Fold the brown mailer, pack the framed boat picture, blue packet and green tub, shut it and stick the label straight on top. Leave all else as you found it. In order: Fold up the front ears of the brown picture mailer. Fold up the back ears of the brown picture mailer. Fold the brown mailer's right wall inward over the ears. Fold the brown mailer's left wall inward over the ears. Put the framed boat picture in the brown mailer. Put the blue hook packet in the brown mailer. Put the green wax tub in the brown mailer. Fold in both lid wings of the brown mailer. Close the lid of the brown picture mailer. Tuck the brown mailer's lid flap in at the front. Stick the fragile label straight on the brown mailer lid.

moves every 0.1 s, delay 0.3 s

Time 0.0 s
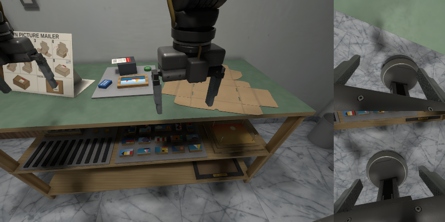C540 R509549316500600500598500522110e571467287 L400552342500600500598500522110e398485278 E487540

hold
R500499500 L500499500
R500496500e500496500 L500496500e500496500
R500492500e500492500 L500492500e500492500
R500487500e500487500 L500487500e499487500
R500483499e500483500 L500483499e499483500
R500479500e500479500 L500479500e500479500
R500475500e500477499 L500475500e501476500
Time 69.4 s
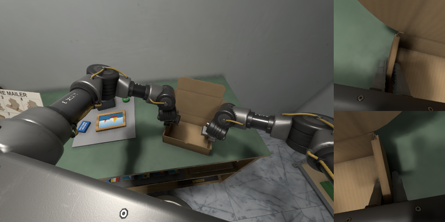C552 R561675346518592535594494467012e601587300 L504668366507591541595506470012e443578348 E515552

hold
hold
L501501501500500500500
hold
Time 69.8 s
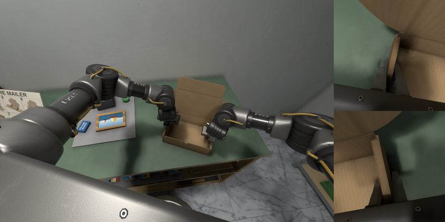C552 R561675346518592535594494467012e602587300 L504668366507591541595506470011e443578348 E515552

L501501501500499501496
hold
L501501501501499502510
L501501501501499502504
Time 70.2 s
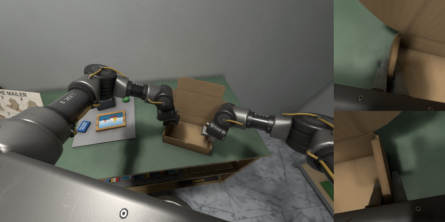C552 R561675346518592535594494467012e601587300 L504668366509591540595504469009e442578348 E515552

L501502501
L500507502501498503500
L499513503501498504500
L500519502501498503497
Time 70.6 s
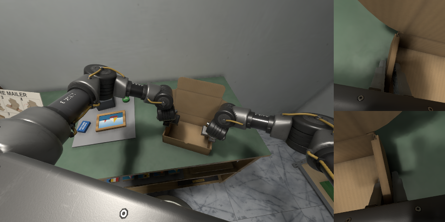C552 R561675346518592535594494467012e601587300 L504668366509591540595504469020e443579348 E515552

L501523502
L501522501
L501521500
L502518500
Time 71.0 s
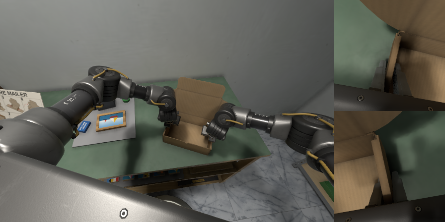C552 R561675347518592535594494467012e602587301 L504671367506591542595507471015e445581347 E515552

L502518500
L502520500
L502521500
hold
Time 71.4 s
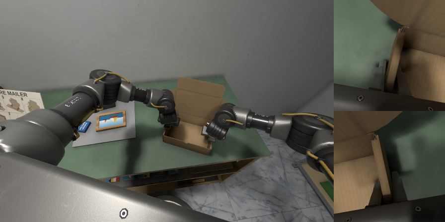C552 R561675347518592535594494467012e602587301 L504675368506591541595507471015e445583347 E515552

L502519501502500500506
hold
hold
L502518501503500501500
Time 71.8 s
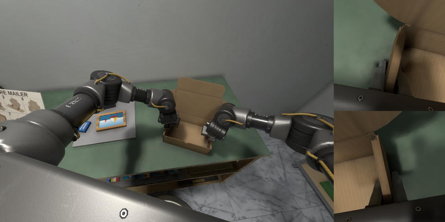C552 R561675347518592535594494467012e602587301 L504676367505592539595507471015e445583347 E515552

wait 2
L502513502503500501510
L502507502503500501503e506502499
L502503502e505499500
L502499502504500501475
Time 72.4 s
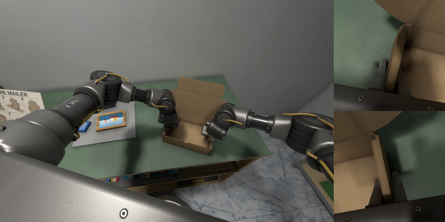C552 R561675347518592535594494467012e602587301 L504676367505592539595507471015e445583347 E515552

L502499502
L503500501503499500500
hold
hold
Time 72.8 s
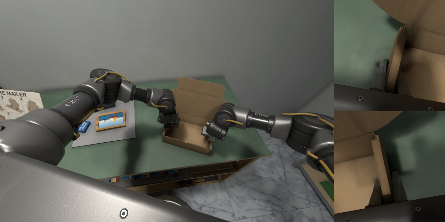C552 R561675346517592535594495467012e602587300 L504674366507592539595506470011e444582347 E515552

hold
L501503502504497505497
hold
L501504502
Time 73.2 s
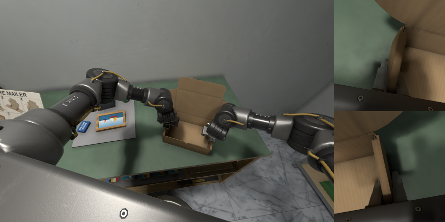C552 R561675346517592535594495468012e602587300 L504674366510592538595503469009e442582347 E515552

L501507502
L501510502
L501512502
L501513502504497506505
L501516502
L501518502
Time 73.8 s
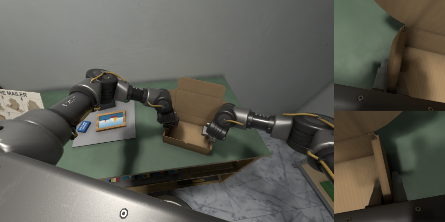C552 R562675346518592535594494467012e602587300 L504675366510592538595502469009e442582347 E515552

L501519502
L501520502
hold
hold
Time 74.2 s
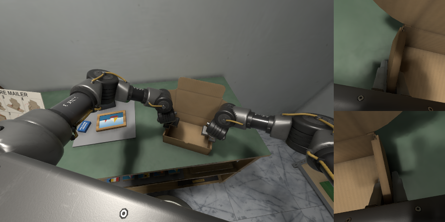C552 R562675347518592535594494467012e602587301 L504675367509592538595503469010e443583347 E515552

L501514502504497504510
L501509502504497504508
L501504502
L502499502504498504483
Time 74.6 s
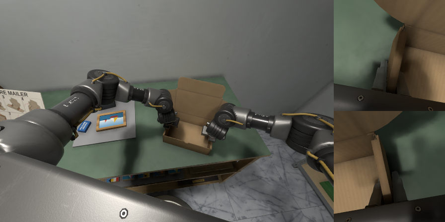C552 R562675347518592535594494467012e602587301 L504675367509592538595504469010e443583347 E515552

hold
L502500501
hold
hold
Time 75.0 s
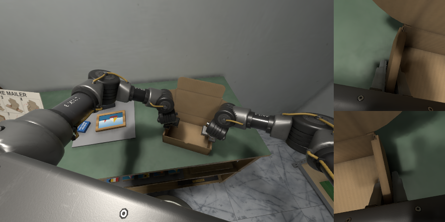C552 R561675346518592535594494467012e601587300 L503675367507592539595506470012e443583346 E515552

hold
L501503502503497505505
hold
L501504502
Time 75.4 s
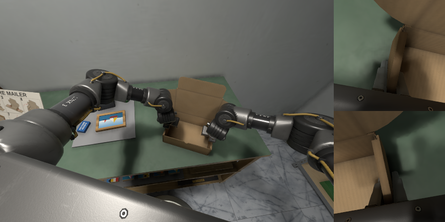C552 R561675346517592535594495468012e602587300 L504674366510592539595503469009e442582346 E515552

L501506502
L501509502
L501511502
L501513501
L501515501e518507496
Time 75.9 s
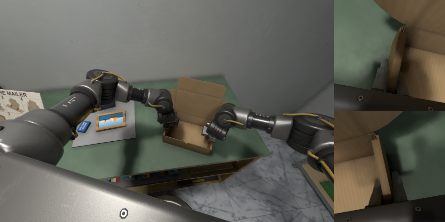C552 R561675346518592535594494467012e602587300 L504675367510592539595503469010e442583346 E515552

L501517501e519508496
L501519502
hold
L501520501
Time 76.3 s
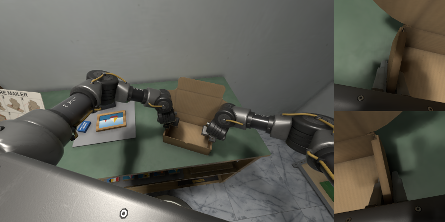C552 R562675347518592535594494467012e602587301 L504675367510592539595503469010e443583347 E515552

hold
hold
L501519501503497505510
L501519501503497505503
hold
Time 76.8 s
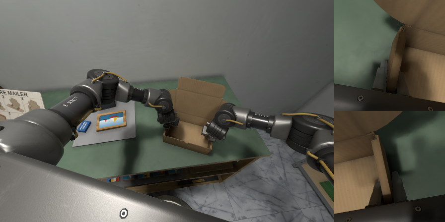C552 R562675347518592535594494467012e602587301 L504675367510592539595503469010e443582347 E515552

L502517502
L503517502
hold
hold
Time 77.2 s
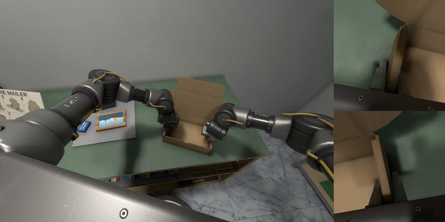C552 R562675347518592535594494467012e602587301 L504676367507592538595505469013e444583347 E515552

R501486502501499499524 L503493501503499501519
R501466502500495501535 L502471500502502499533e495482506
R500452499498487502500 L500454498500510500500
R497454490495478501500 L495452491497519501516
R496460484493471501500 L492458486494526503500
R499464485494468502500e527471491 L488464486493529504500
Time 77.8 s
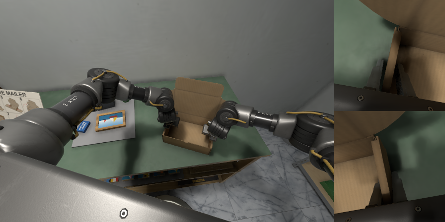C552 R561667345514593535596496471026e605580299 L503669365509592538594504466039e440576347 E515552

R504471486497467503500 L476471489492529505500
R509477487501468505500 L461478491492527506497
R512481485504469507500 L446487494494521506500e451481495
R513482485506469508503 L437493496495517506497e445485491
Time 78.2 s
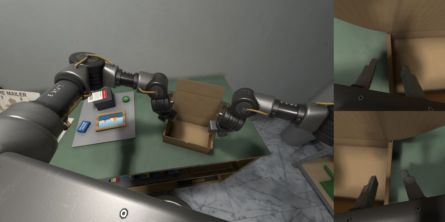C552 R560654342502595531600497503047e614573299 L502655362516595528580504441048e434568351 E515552

R514484485508469508500 L433499497496513505500e446488487
R515486486509469509500 L433500499496512505500
R516487486509470510500 L434501499496512505500
R517486486510470510500 L434500500496512506496
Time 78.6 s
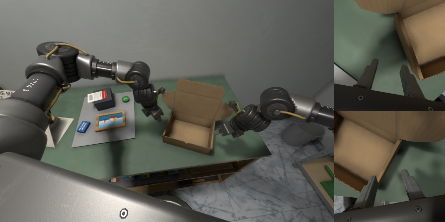C552 R565645335479593532587503548048e633568281 L480649360514598515557504418044e410559348 E515552

R516486485510470509500 L434500499497512506500
R516486485509471509500 L434500499497512506500
R513489487507475508500 L433501499497512505500e462492476
R510492490506481506500 L434503500496511505497
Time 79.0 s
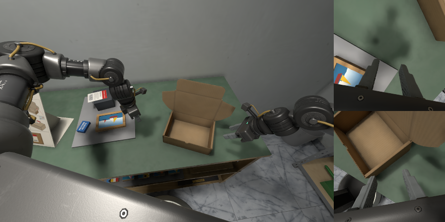C552 R571639330456585529561504579050e644567264 L454648359509599508543503410040e391556340 E515552

R506496495 L439513500497510505500
R503498498501496501500e501496499 L449524500497509504500
R500500500 L468531500498506503500
L487531500
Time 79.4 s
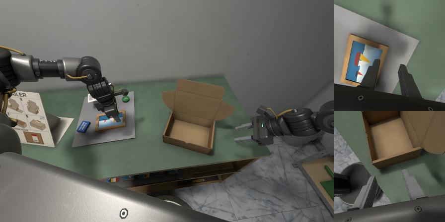C552 R575635325440577521533500594050e648566258 L429649360504600502528501404037e377554331 E515552

L499520500
L501509500
L501500501501500500500
hold
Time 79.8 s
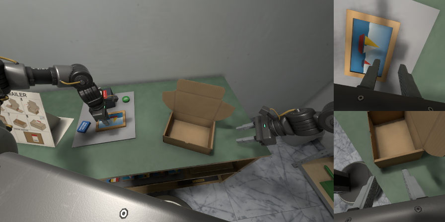C552 R576635325440577520532500595050e648565258 L418659360501600500521500402037e376558329 E515552

hold
hold
hold
R500500498 L500500499
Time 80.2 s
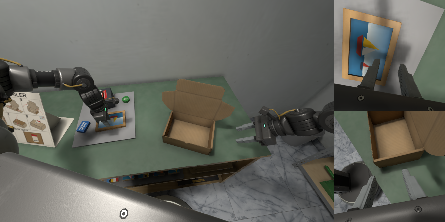C552 R576635325440577520532500595050e648565258 L418661360500600500521500402037e376559329 E515552

R500499497 L500500498
hold
R500500499
hold
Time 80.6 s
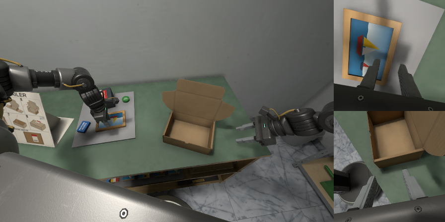C552 R576635324440577520532500595050e648565258 L418661359500600500521500402037e376559329 E515552

L500500500
L500502500
L500512499
L500523499
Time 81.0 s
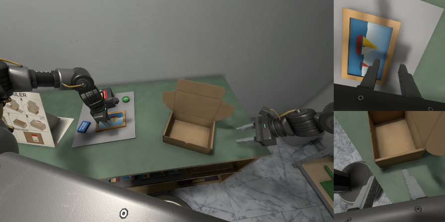C552 R576635324440577520532500595050e648565258 L418661359500600500521500402037e376559329 E515552

L500527499
L500523500
L500516500
L500511499
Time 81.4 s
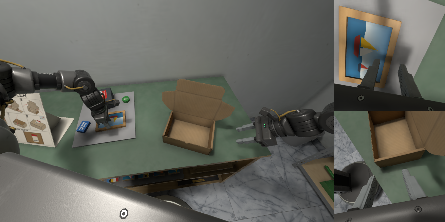C552 R576635324440577520532500595050e648565258 L418665359500600500521500402037e376561330 E515552

hold
hold
L500500500
hold
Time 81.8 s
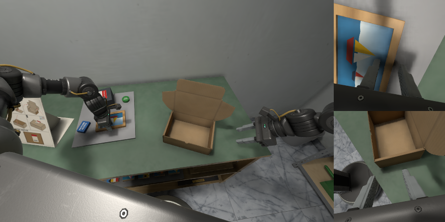C552 R576635324440577520532500595050e648565258 L418672359500600500521500402037e378565330 E515552

hold
L500500500500500500463
hold
hold
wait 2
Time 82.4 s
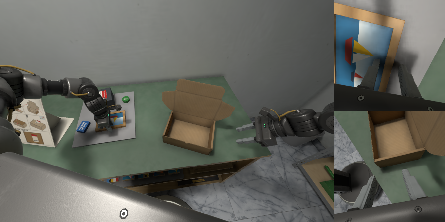C552 R576635324440577520532500595050e648565258 L418673359500600500521500402034e378566330 E515552

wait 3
L500495500
L500487500e497489500
L500467500
L502450499
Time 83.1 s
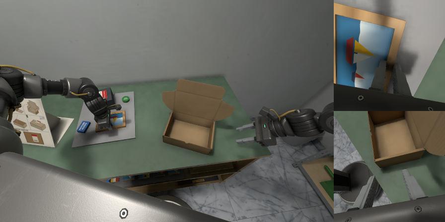C552 R576635324440577520532500595050e648565258 L418673359500600500521500402014e378566330 E515552

L512441498500503500500
L524447496500507500500
L541464494500512500500
L555481493500515500500e535492527
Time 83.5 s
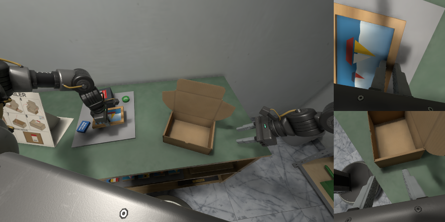C552 R576635324440577520532500595050e648565258 L419656359501600500520500402014e375557329 E515552

L563494492500516501500e547496533
L564498492500517500500e550500531
L564500491500517500500e552503528
L563499490500517499500e554501525
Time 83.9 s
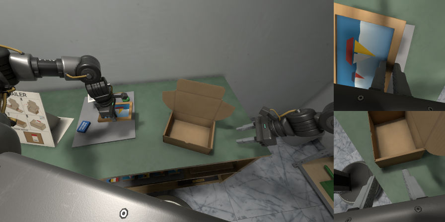C552 R576635324440577520532500595050e648566258 L435648356500600500505500400014e381553334 E515552

L563499490501516500500
L562499490501514500500
L564499489500511500500
L562500487500507499500e562503511
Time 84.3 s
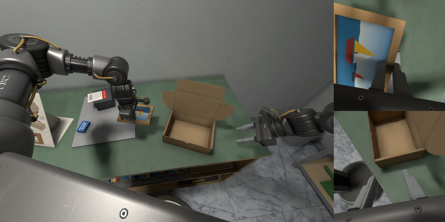C552 R576635324440577520532500595050e648565258 L462647352500600500480500402014e407552347 E515552

L562500486e565493508
L562500485e566492504
L562500485
L562500485
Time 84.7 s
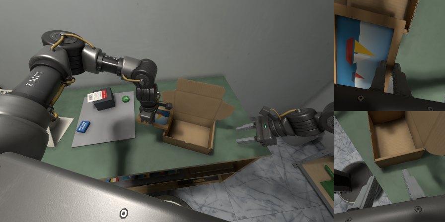C552 R576635324440577520532500595050e648565258 L486648347500600500470500405014e431553351 E515552

L561501485
L560500485
L549500488
L538499491
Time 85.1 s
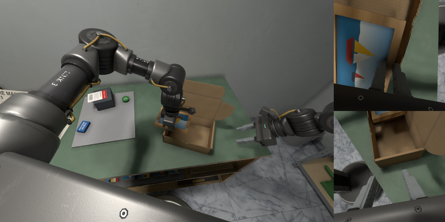C552 R576635324440577520532500595050e648565258 L510648341500600500470500405014e455554350 E515552

L520500495e520497493
Le510497497
hold
hold
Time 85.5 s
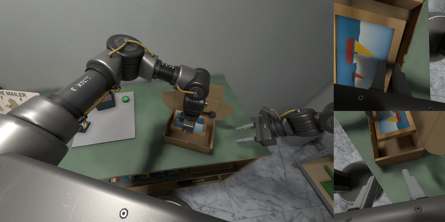C552 R575635324440577520532500595050e647565258 L526648337501600500470500405014e470555345 E515552

hold
L500517500
L500535500
L499548499
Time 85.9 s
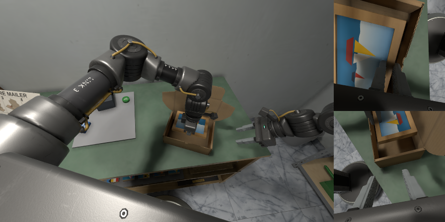C552 R576636324440577520532500595050e648566258 L526649337501600500470500405014e471555345 E515552

L500545501
L500538500
L500529500501500500500
L499519500
